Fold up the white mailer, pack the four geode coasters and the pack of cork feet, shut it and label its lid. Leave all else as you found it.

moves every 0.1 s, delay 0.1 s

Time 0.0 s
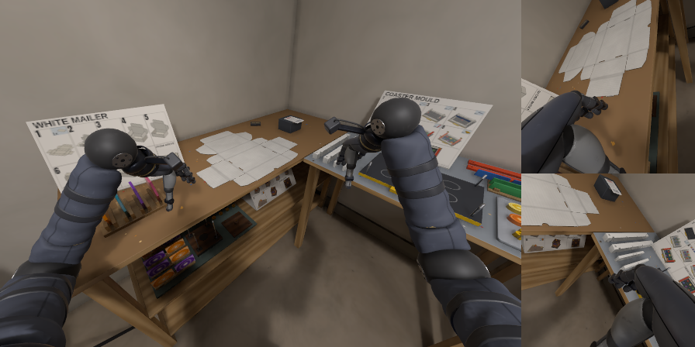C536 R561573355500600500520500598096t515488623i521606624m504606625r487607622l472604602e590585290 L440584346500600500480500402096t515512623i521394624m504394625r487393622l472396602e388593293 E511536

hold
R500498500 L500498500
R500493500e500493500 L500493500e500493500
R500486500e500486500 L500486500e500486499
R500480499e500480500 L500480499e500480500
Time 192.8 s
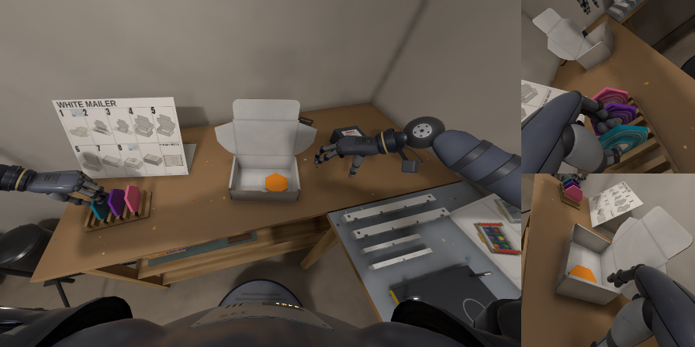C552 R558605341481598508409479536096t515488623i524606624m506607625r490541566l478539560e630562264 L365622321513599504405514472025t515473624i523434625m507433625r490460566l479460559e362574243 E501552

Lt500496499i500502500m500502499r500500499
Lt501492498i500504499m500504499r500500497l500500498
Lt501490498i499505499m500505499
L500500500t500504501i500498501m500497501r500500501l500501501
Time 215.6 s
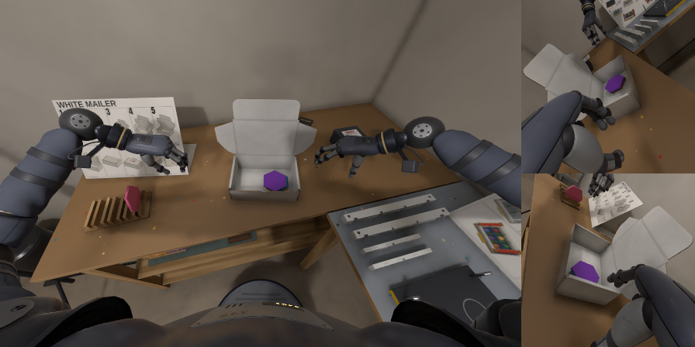C552 R558605341481598508409479536096t515488623i524606624m506607625r490541566l478539560e631562264 L428602337518598503403518483037t515479624i524428625m506428625r490460566l479461560e371583266 E501552

L439501484499495502500
L441500484499495502500
L450500487499496502500
L460501489499497502500e492465483
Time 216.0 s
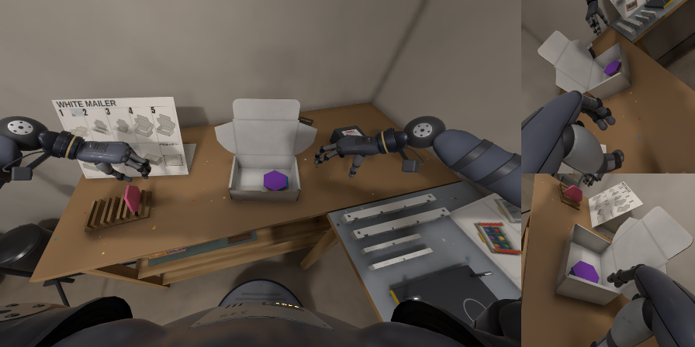C552 R558605341481598508409479536096t515488623i524606624m506607625r490541566l478539560e631562264 L400602330515599504405516475037t515479624i524428625m506428625r490460566l479461560e361565248 E501552

L466501491500497502500e495473486
L474500493
L487501495
L496500499
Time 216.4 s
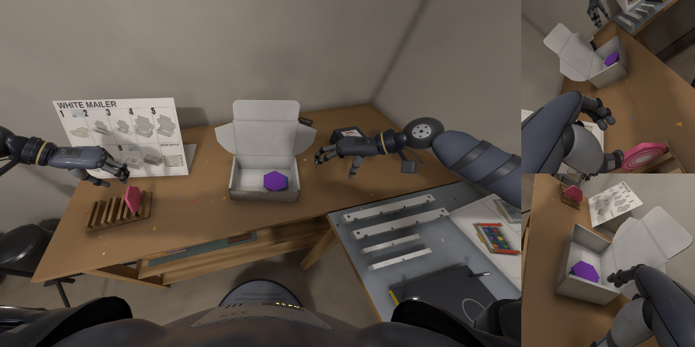C552 R558606341481598508409479536096t515488623i524606624m506607625r490541566l478539560e630562264 L389603328514599505405515472037t515479624i524428625m506428625r490460566l479461560e359559244 E501552

hold
hold
L500514499t500496500i500504500m500505500
L500527499
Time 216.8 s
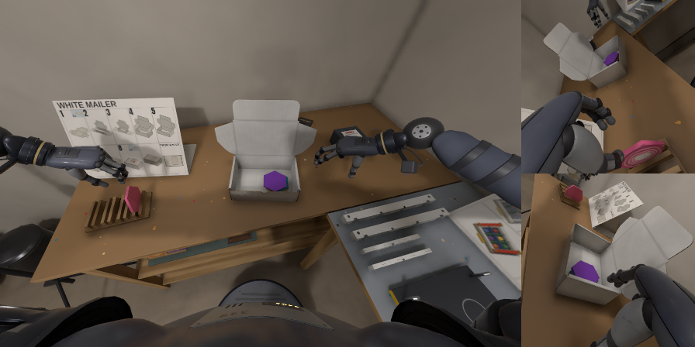C552 R558606341481598508409479536096t515488623i524606624m506607625r490541566l478539560e630562264 L388605327513599504405514472035t515478624i524429625m506429625r490460566l479461560e359560244 E501552

L499533500t500496500i500504500m500505500
L499531501500499500500t500499500i500500501m500499500
L500530500t500496499i500501500m500502499l500500499
L500527500t500498500i500502500m500501500l500499500
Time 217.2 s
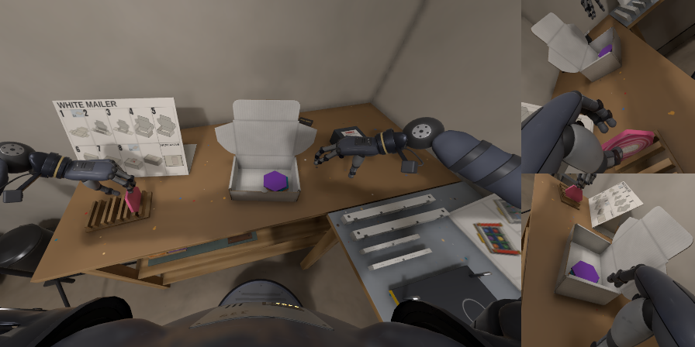C552 R558606341481598508409480536096t515488623i524606624m506607625r490541566l478539560e631562264 L388617327514599504405514471028t515475624i524431626m506432625r490460566l479461560e360566244 E501552

L501517500t500497500m500502500
L500506500t500492498i499505499m500504499r500499498l500500498
Lt500499500i500501500m500501500r500499500l500501500
Lt499502501m500499501r500500501
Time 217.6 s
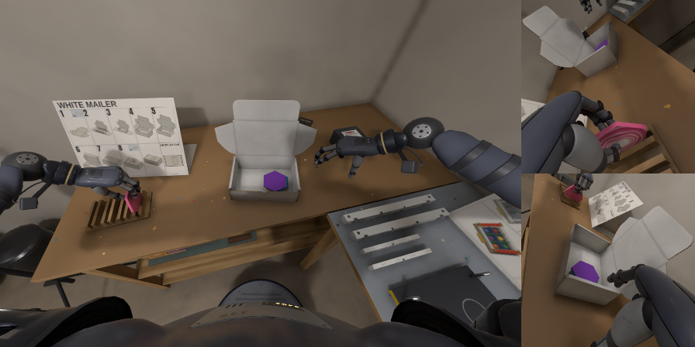C552 R558606341481598508409480536096t515488623i524606624m506607625r490541566l478539560e630562264 L388623327514599504405514471019t515469623i523435625m506435625r490459565l479461559e361571244 E501552

Lt499501502i501502501m500502501l500500501
Lt500498500i500504500m500504500
Lt500495500i500505500m500505500
Lt500495500i500506500m500505500
Li500505500m500505500
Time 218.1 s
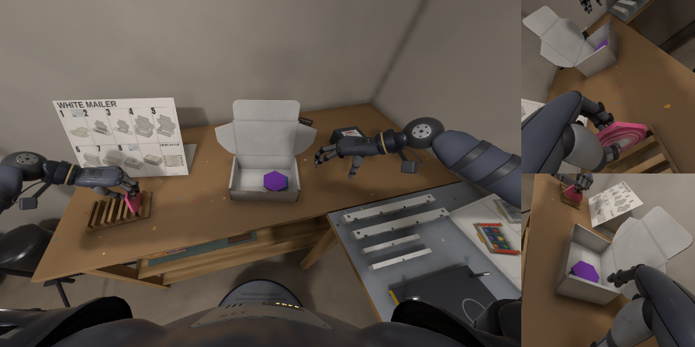C552 R558606341481598508409480536096t515488623i524606624m506607625r490541566l478539560e631562264 L388623327514599504405514471014t515468624i524439625m506439625r490460566l478461560e361571244 E501552

Lt500496500i500506500m500505500
Lt500495500i500506500m500505500
Lt500499500i500506500m500505500
Lt500495499i499502499m500502499r500500499
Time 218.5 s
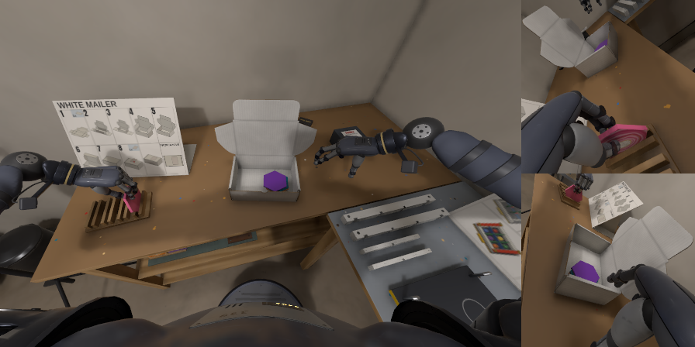C552 R558606341481598508409480536096t515488623i524606624m506607625r490541566l478539560e630562264 L388623327514599504405514471006t515465625i524445626m506444626r490460566l478461560e361571244 E501552

Lt501488495i498504497m499504497r500500497l501500498
Lt502481493i498507496m499506496
Lr500500497l501500497
Li498509497m500508496r500500497
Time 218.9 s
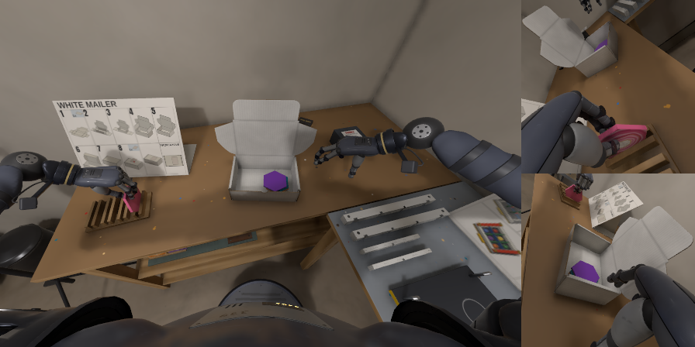C552 R558606341481598508409480536096t515488623i524606624m506607625r490541566l478539560e631562264 L388623327514599504405514471004t515463624i524445625m506445625r490460564l479461558e361571244 E501552

Lr500500497l501500497
Lr500500497
Lr500500497l500500498
Ll500500498
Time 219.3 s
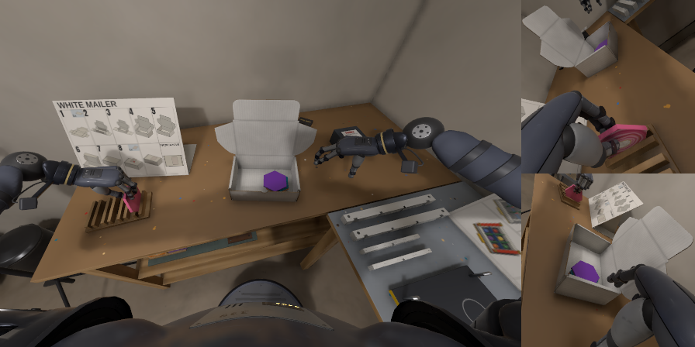C552 R558606341481598508409480536096t515488623i524606624m506607625r490541566l478539560e630562264 L388623327514599504405514471003t515463624i523446626m507445625r490460560l479461555e361571244 E501552

L500497500r500499498l500499498e498495501
L500487500
L500476500
L501469500r499499499l500499499
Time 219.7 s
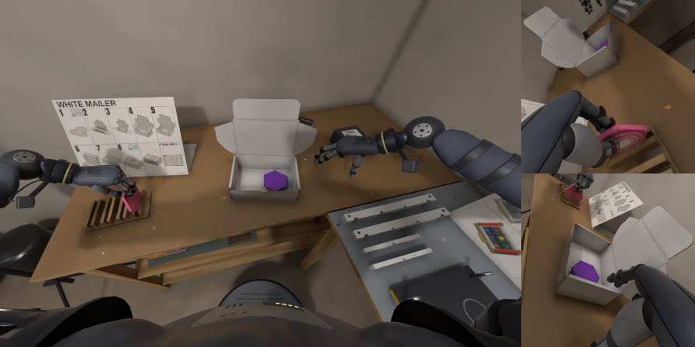C552 R558605341481598508409480536096t515488623i524606624m506607625r490541566l478539560e631562264 L388621327514599504405514471003t515463624i523446626m507445625r491459558l479460552e361568244 E501552

L502468499
L508470501500501500500
L518476504500502500500r500499499l500499499
L530484508500503499500e503512513
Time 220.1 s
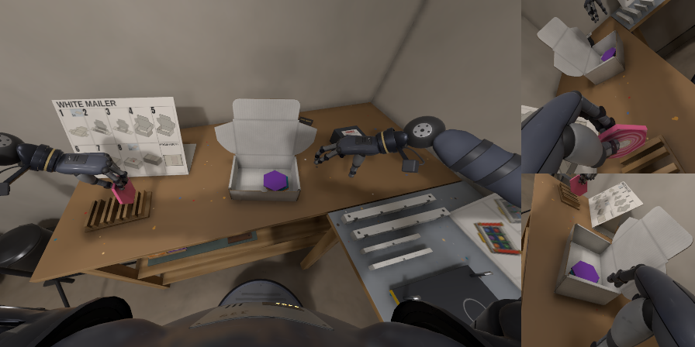C552 R558605341481598508409479536096t515488623i524606624m506607625r490541566l478539560e631562264 L390608328513599504405514472003t515463624i523446626m507445625r490459557l479459552e359561244 E501552

L541490511500503498500
L551495514500504498500
L558498516500505498500
L562499517501505498500
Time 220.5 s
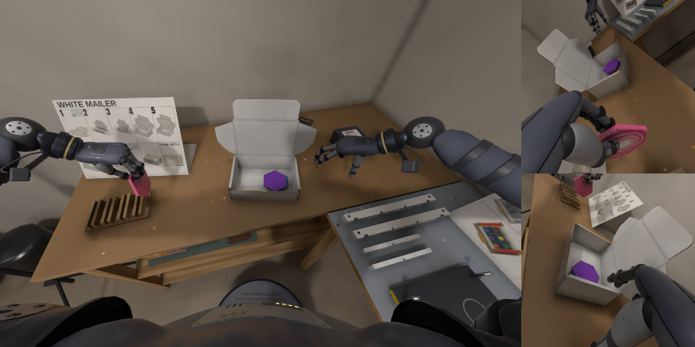C552 R558605341481598508409480536096t515488623i524606624m506607625r490541566l478539560e631562264 L410603333516599503404516478003t515463624i523446626m507445625r490458556l478458551e364574256 E501552

L563499517501505498500
L563499516501505498500
L563499516501505498500
L562499516501505497500
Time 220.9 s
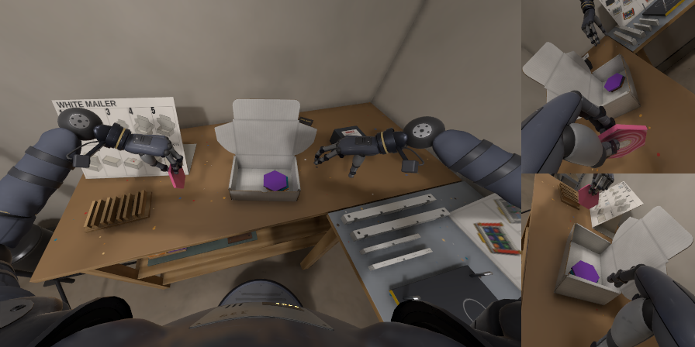C552 R558605341481598508409480536096t515488623i524606624m506607625r490541566l478539560e630562264 L437603340518598502403518485003t515463624i523446626m507445625r490458556l478458551e375586273 E501552

L562499517501505497500
L562499517500505498500
L562499516500505498500
L562500515501505497500
